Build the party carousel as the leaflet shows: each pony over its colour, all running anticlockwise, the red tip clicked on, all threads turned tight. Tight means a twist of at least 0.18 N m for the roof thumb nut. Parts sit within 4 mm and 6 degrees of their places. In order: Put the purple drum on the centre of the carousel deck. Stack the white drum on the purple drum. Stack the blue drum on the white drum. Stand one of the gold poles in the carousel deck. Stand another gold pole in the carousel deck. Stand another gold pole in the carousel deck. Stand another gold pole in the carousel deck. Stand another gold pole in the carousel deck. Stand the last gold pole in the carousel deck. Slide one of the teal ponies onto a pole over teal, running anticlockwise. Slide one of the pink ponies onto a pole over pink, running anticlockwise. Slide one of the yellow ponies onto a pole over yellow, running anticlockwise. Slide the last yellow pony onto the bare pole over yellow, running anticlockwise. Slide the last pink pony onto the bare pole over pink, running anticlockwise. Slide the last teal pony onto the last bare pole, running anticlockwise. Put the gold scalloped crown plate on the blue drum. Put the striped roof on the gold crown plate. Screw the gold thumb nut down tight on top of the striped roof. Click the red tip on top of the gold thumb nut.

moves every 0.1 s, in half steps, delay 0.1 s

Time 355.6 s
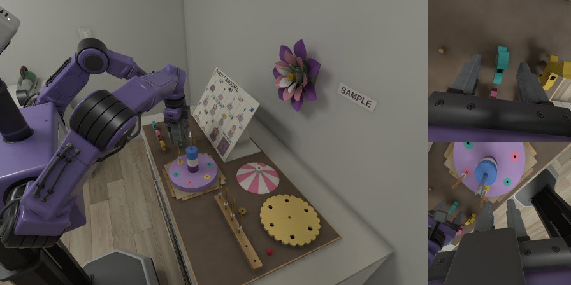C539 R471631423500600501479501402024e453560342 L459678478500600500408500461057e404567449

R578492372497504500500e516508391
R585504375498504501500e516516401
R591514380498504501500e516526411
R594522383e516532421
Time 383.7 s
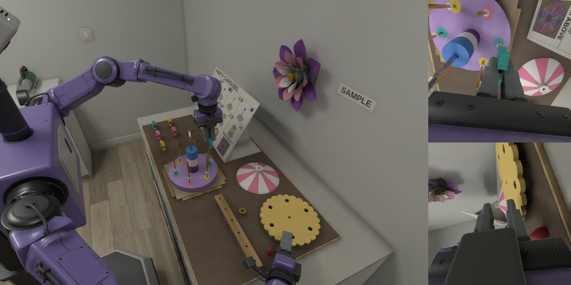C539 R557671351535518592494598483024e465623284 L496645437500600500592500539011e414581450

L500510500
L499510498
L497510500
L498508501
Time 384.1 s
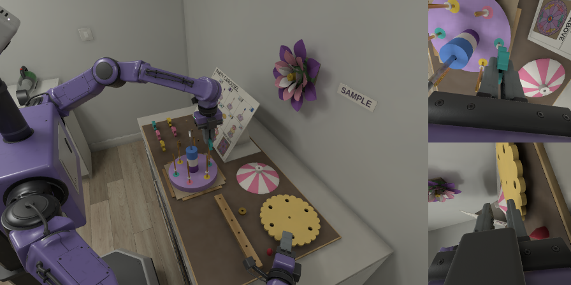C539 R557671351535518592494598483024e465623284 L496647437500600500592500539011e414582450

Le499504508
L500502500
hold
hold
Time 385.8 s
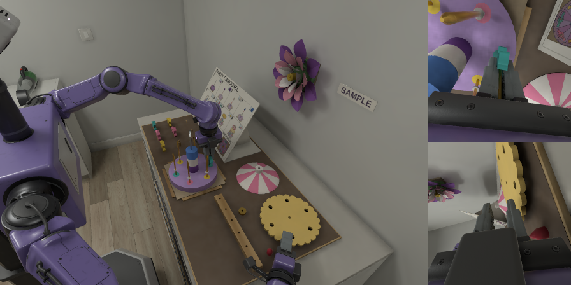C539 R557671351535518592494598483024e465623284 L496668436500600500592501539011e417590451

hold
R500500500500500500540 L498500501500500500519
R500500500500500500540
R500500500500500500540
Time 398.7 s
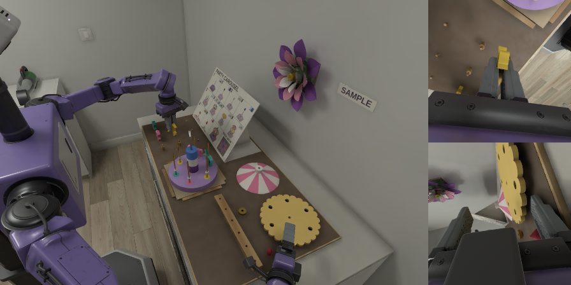C539 R557671352535518592494598483094e465623284 L457651467499600500433499426011e382621501

L600430452500402497500e587424436
L598436440500402497500e583426424
L593444427500402497500e580428414
L584454413500402497500e571436406
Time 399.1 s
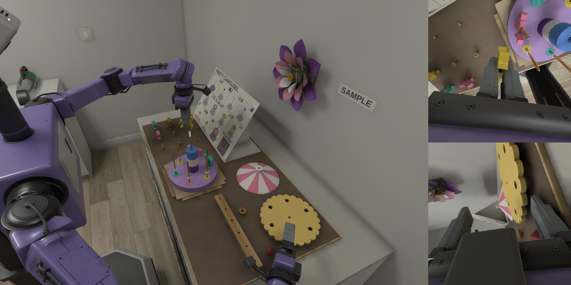C539 R557671352535518592494598483094e465623284 L475638458499600500488500401011e398606490

L576464399500402497500e566446397
L566476390500402497500e560454392
L554492381500406497500e553470392
L545508376499412498500
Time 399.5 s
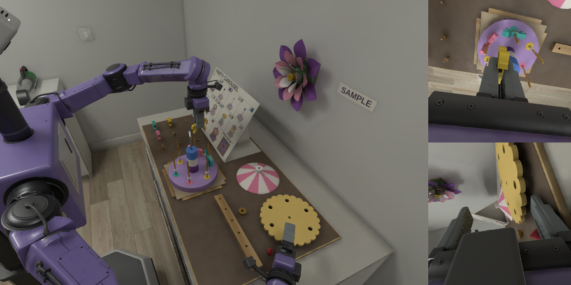C539 R557671352535518592494598483094e465623284 L488632440499600500548501412011e411595471

L535528386499430498500
L523546410499454498500
L514558443499476498500
L505560473499490498500
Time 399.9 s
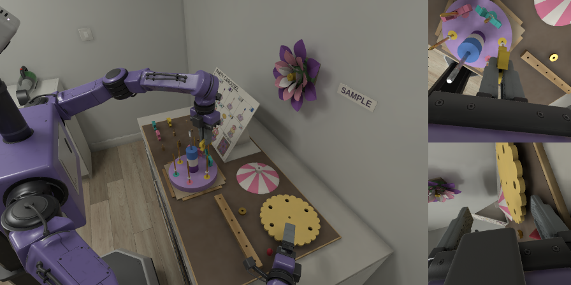C539 R557671351535518592494598483094e465623284 L494637421500600500579500438011e418593454

L501546492
L499526498
hold
hold
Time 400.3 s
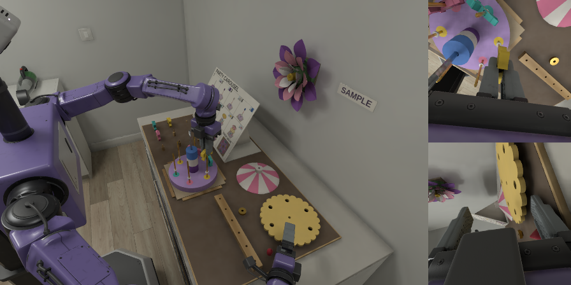C539 R557671352535518592494598483094e465623284 L495644419500600500580500440011e419597453

hold
hold
L500500503
L500502503501500502500
L500504503
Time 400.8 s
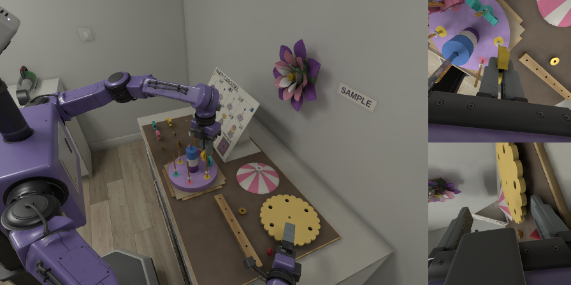C539 R557671352535518592494598483094e465623284 L495644419500600500580500440011e419597454

L500506500
L500508500
L500508500
L498508501
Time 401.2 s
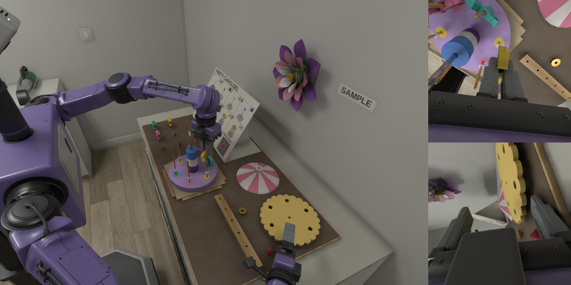C539 R557671352535518592494598483094e465623284 L495646419499600500580501440011e419597453

L498508501
L498510501
L500510500
hold
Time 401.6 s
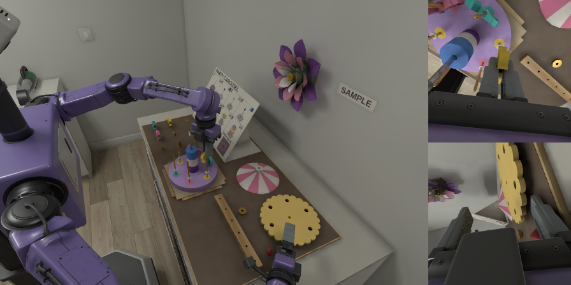C539 R557671352535518592494598483094e465623284 L495647419500600500580501440011e419598454

L499504498
hold
hold
hold
L500518500
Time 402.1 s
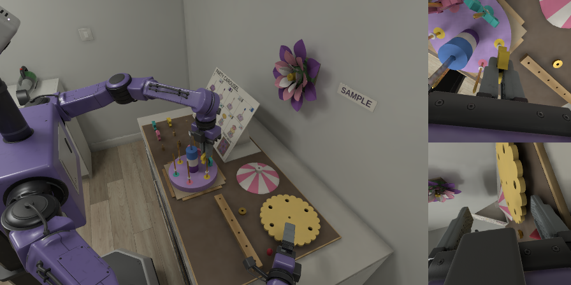C539 R557671352535518592494598483094e465623284 L495648419500600500580500440011e419598454

L497538500e503526510
L497560500
L497570500
L497572500
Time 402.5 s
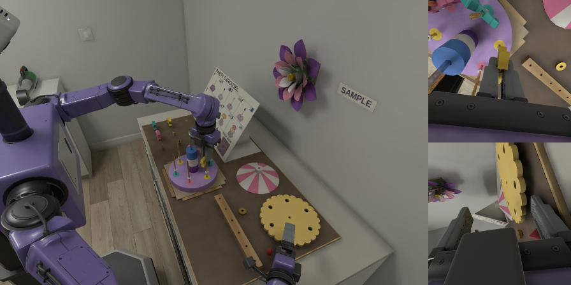C539 R557671351535518592494598483094e465623284 L494654419499600500580501440011e419602455

L496564498
L499548498
L499532498
L500516500
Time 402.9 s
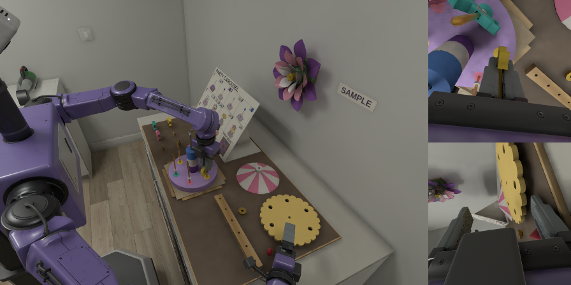C539 R557671352535518592494598483094e465623284 L494666418499600500580501440011e419607456

hold
hold
hold
L498500501500500500519
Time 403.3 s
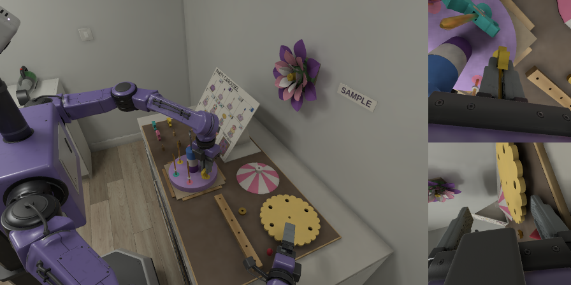C539 R557671352535518592494598483094e465623284 L494668418500600500580500440011e420608456

hold
hold
hold
L500494500
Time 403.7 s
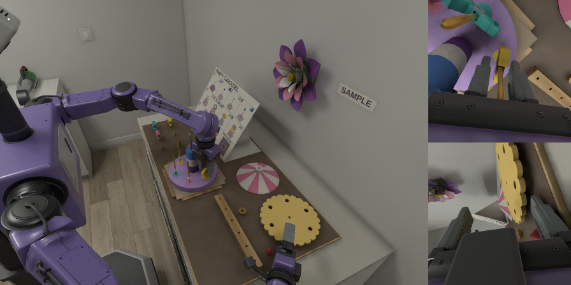C539 R557671352535518592494598483094e465623284 L494668418500600500580500440030e419608457

L500476500
L500450500
L500416500e496466495
L500390503e495456491
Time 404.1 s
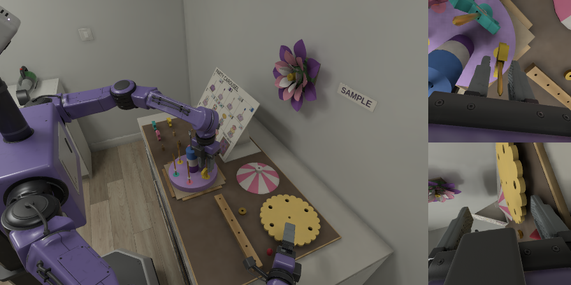C539 R557671352535518592494598483094e465623284 L494662419500600500580500440030e419606456

L496374511e491444492
L493374526e486440498
L485390555e477446523
L477412584e470460549
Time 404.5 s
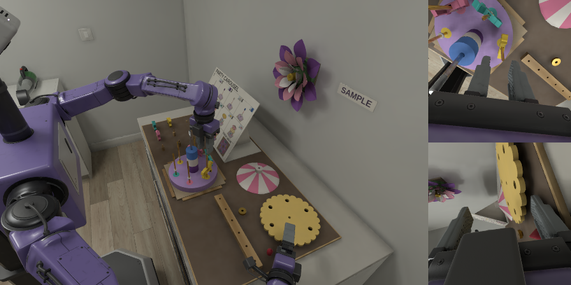C539 R557671351535518592494598483094e465623284 L493640421500600500580500440030e418596456

L465446614500498500500e460478582
L457474633500494500500
L450500644498476501500
L446514645498454501500
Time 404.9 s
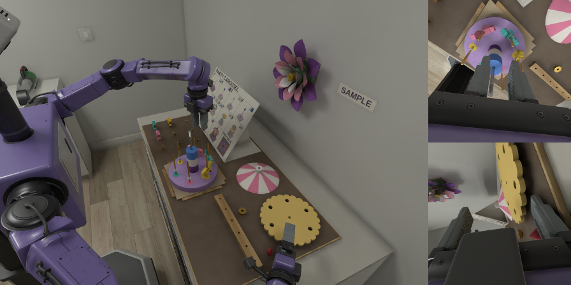C539 R557671352535518592494598483094e465623284 L487631442501600500582500442030e411591468

L442526643500434503500e425502592
L438532638501424502500e424508585
L434536636501420502500e417510578
L429538635501420502500e415508570
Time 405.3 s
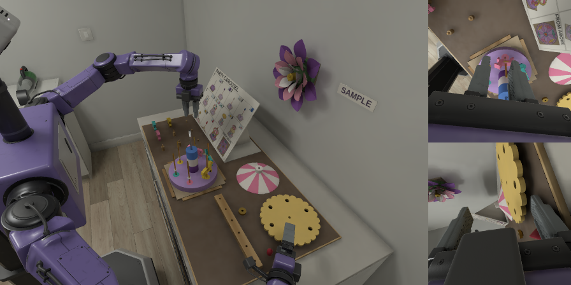C539 R557671351535518592494598483094e465623284 L477635467501600500598499479030e397591486

L423540632500420503500e412510562
L420540627498424501500e411512555
L417544621500440500500e410520551
L416548620501462502500e412528544
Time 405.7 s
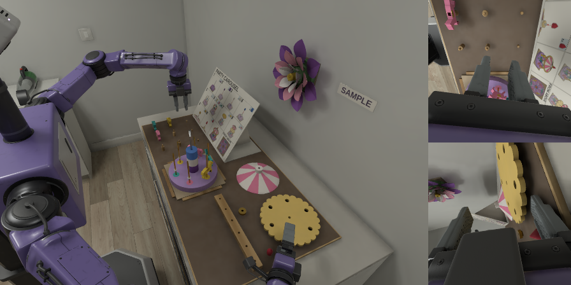C539 R557671352535518592494598483094e465623284 L463642491500600500596500528030e381592498

L414558614501482502500e416536538
L416568607e421544532
L427584591
L440596573
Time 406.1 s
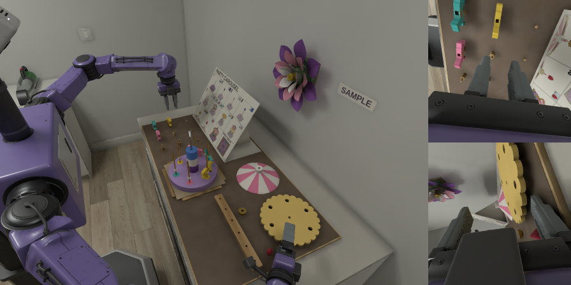C539 R557671352535518592494598483094e465623284 L448653511500600500592500539030e365599505

L461604544
L481602520
L495586507
L498566501
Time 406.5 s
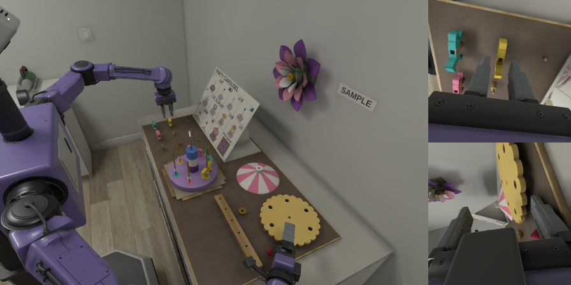C539 R557671352535518592494598483094e465623284 L441671519500600500592500539030e358606508

L500538500
hold
hold
hold
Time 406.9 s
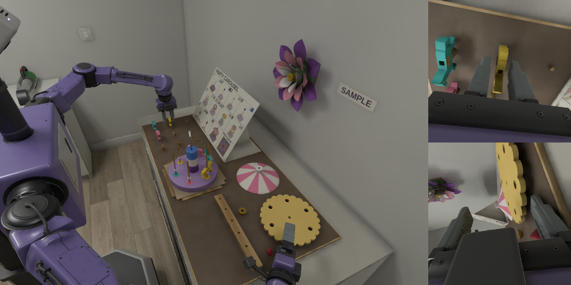C539 R557671352535518592494598483094e465623284 L441678519500600500592500539030e359608508

L500500500500500500470
L500500500
hold
hold
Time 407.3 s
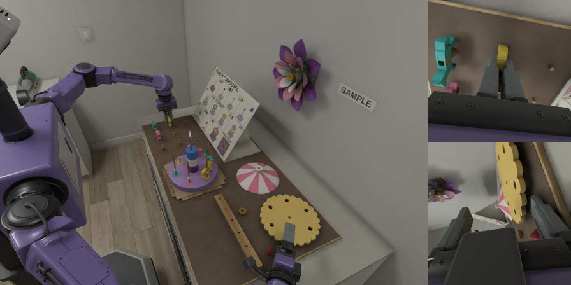C539 R557671352535518592494598483094e465623284 L441678519500600500592500539011e359608508

L499496498
L500478500
L502454499e497492500
L505432493e499484498
L510420480e503480498
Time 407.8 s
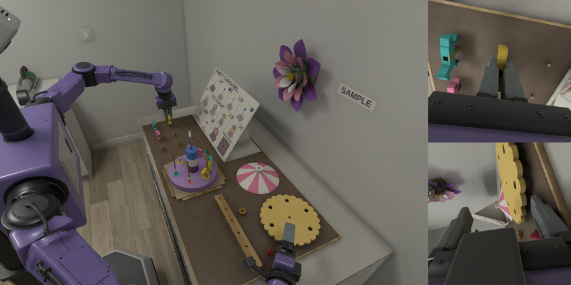C539 R557671352535518592494598483094e465623284 L441673519500600500592500539011e359607508

L519418447
L529420414
L535430386
L539440372
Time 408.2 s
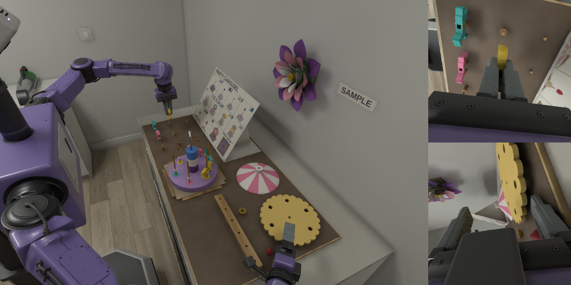C539 R557671352535518592494598483094e465623284 L445659508500600500592500539011e360603507

L539448365498512501500e554466481
L540452364498526501500e558470477
L539454362498554501500e567476472
L541456361499578498500
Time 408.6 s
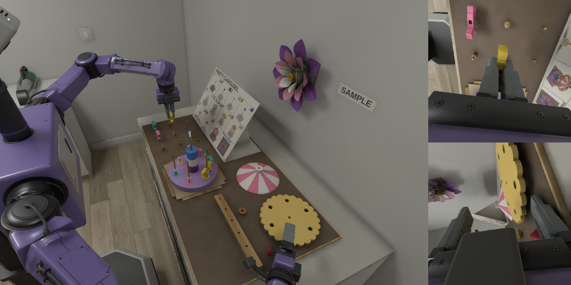C539 R557671352535518592494598483094e465623284 L452649484499600500596500530011e369596504

L541458361499594498500
L541462361499598498500e581490457
L539466365500594500500e581494451
L538474373498584501500e579500448
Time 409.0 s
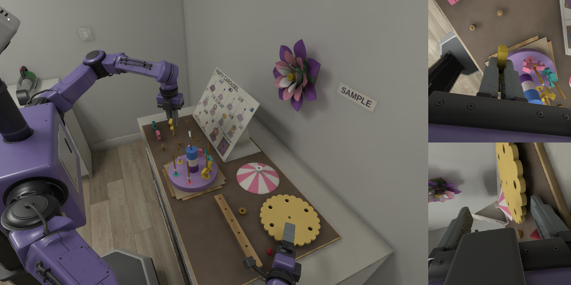C539 R557671352535518592494598483094e465623284 L460641459500600501596500473011e383592497

L531488397499560498500
L522504424499536498500
L511524459
L505534483
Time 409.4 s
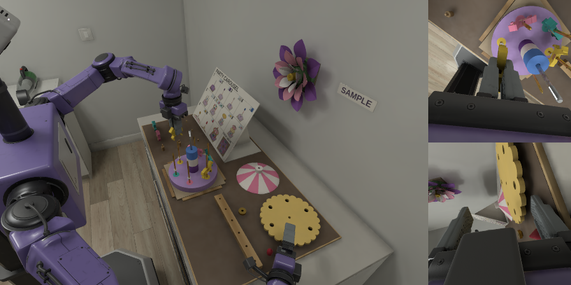C539 R557671351535518592494598483094e465623284 L465640441500600501580500441011e395592488

L502528499
L500516503
hold
hold
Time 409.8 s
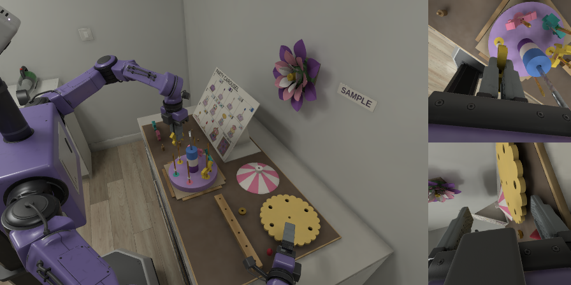C539 R557671352535518592494598483094e465623284 L466644440500600500580500440011e397594488

hold
L499506498
L499512498
L499518498
L498516501
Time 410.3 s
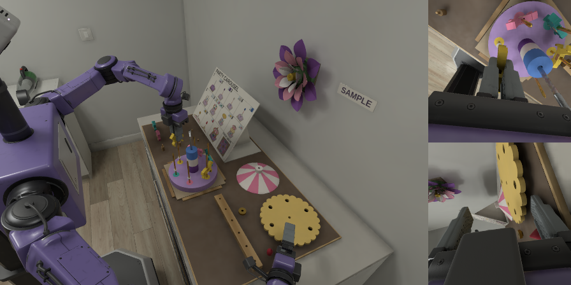C539 R557671352535518592494598483094e465623284 L465646440500600500580500440011e397594488

L498512501
hold
hold
hold
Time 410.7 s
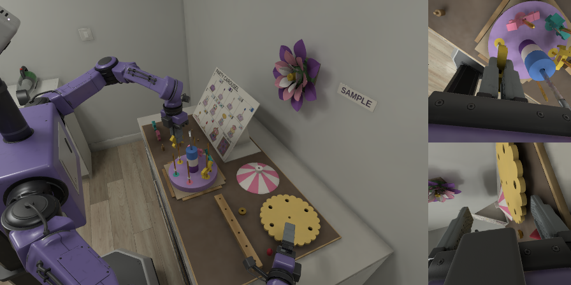C539 R557671352535518592494598483094e465623284 L465648440500600500580500440011e397595488

L500518500
L500538500e504526505
L500562500e503538508
L500572500e505542506
L500574500e505544506
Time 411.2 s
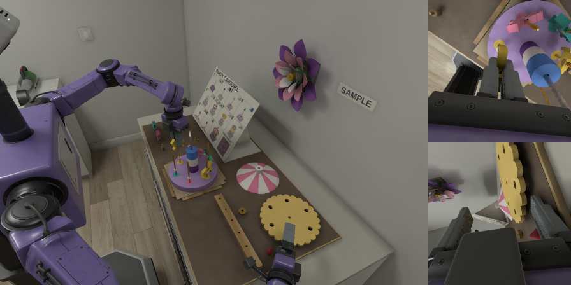C539 R557671352535518592494598483094e465623284 L465653440500600500580500440011e397599489

L500566500
L500550500
L498532501
L500516500
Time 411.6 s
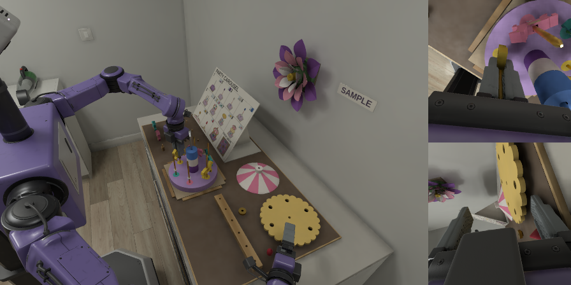C539 R557671352535518592494598483094e465623284 L465666440500600500580500440011e398606490

hold
hold
hold
L498500501500500500519
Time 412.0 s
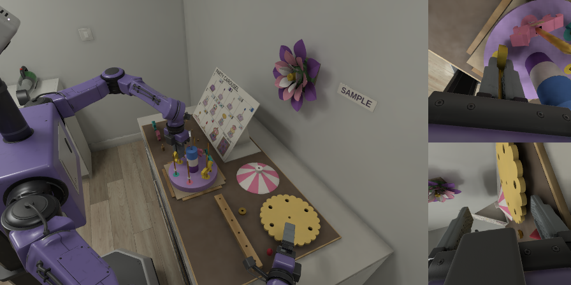C539 R557671352535518592494598483094e465623284 L465668440500600500580500440011e398607490

hold
hold
hold
L500486500
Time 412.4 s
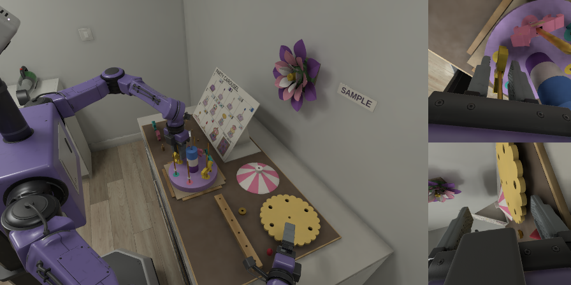C539 R557671352535518592494598483094e465623284 L465668440500600500580500440030e398607490

L500464500
L500434500
L499404498e495452494
L499390508500498500500e491446495
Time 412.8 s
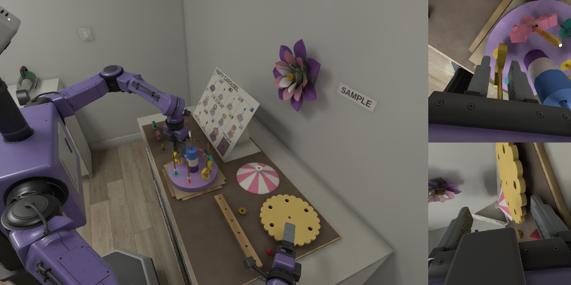C539 R557671352535518592494598483094e465623284 L465662440500600500580500440030e398603490

L499390524500492500500e483446498
L492410555500478500500e467452510
L483430588498460501500e449462525
L465460617498444501500e427476543
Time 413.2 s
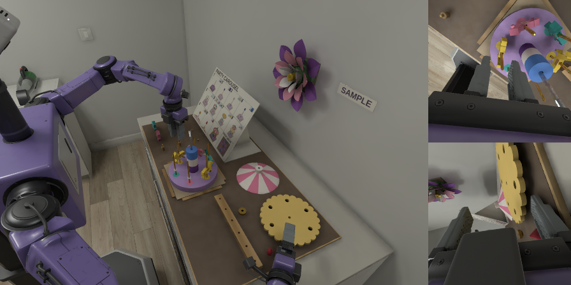C539 R557671351535518592494598483094e465623284 L465643444501600500583499445030e394594490

L448492631500436503500e414496553
L430522627501432502500
L419546617501432502500
L411564603501430502500
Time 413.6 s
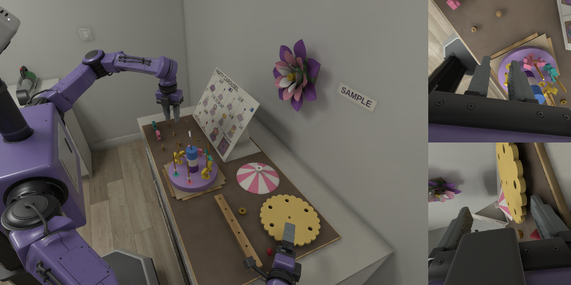C539 R557671352535518592494598483094e465623284 L457640466500600500598500479030e379592499

L408580593500430503500e390544541
L411592581500436500500
L418602570500444500500
L436606551501460502500
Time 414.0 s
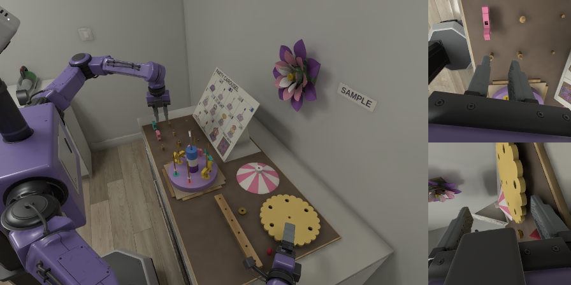C539 R557671352535518592494598483094e465623284 L441653483500600500597500522030e359599506

L461604528500478503500
L485592510501492502500
L497576502
L500552500
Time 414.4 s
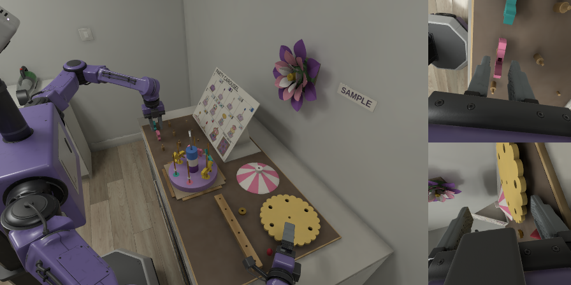C539 R557671352535518592494598483094e465623284 L432671490500600500592500540030e351606508

L500526500
hold
hold
hold
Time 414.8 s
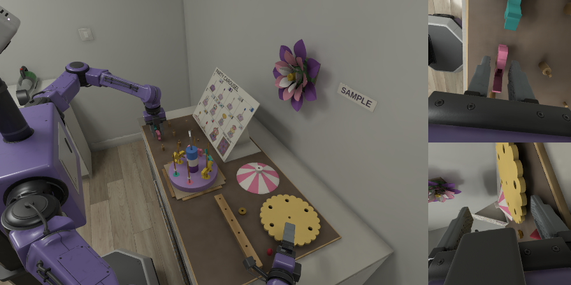C539 R557671352535518592494598483094e465623284 L432678490500600500592500540030e352607508

hold
L500500500500500500470
hold
hold
hold
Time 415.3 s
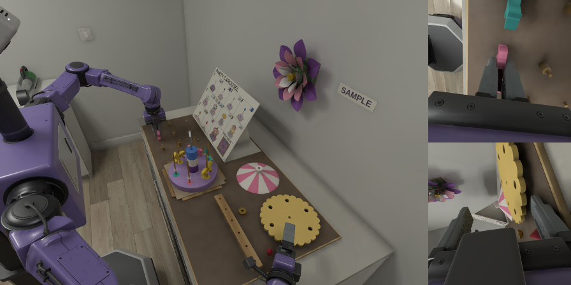C539 R557671352535518592494598483094e465623284 L432678490500600500592500540011e352607508

L500488500
L500468500e493500501
L503446498
L507430489
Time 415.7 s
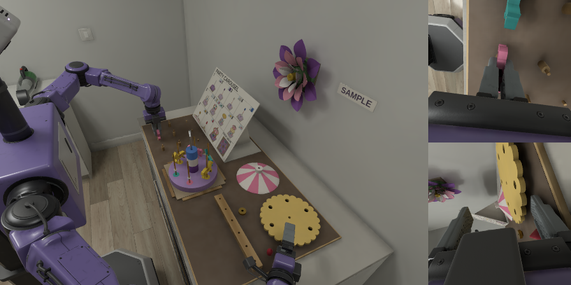C539 R557671352535518592494598483094e465623284 L432676490500600500592500540011e351607508

L518420471
L532414444
L546414420
L556416403
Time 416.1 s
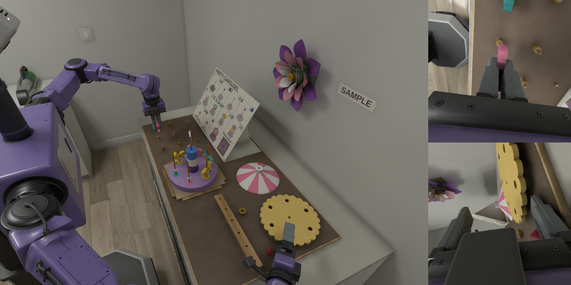C539 R557671352535518592494598483094e465623284 L435662486500600500592500540011e354602507

L561422393e588444469
L563430389e593448460
L566436387499488498500e593446450
L565440385499468498500e591440438
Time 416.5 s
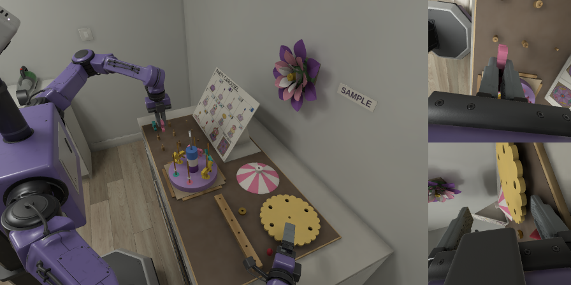C539 R557671352535518592494598483094e465623284 L446648467499600501592500540011e370592502

L568446383499444498500e589436425
L568452380499428498500e584436413
L570460379499420498500e580440401
L569468377499416498500e576448389
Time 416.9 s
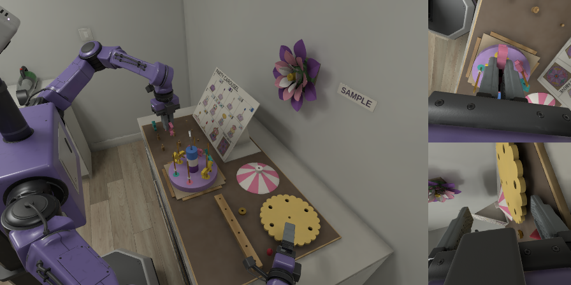C539 R557671352535518592494598483094e465623284 L458638446499600501577500564011e387580489

L571482377499416498500e572462382
L571498377499416498500e570478379
L564518391499430498500e563496392
L550538415500450497500e550510418
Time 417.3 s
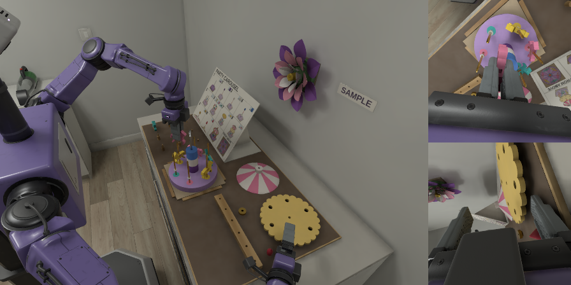C539 R557671352535518592494598483094e465623284 L471634424498600500534500594011e400572468

L532550447500472497500
L517552476
L506540495
L501524502
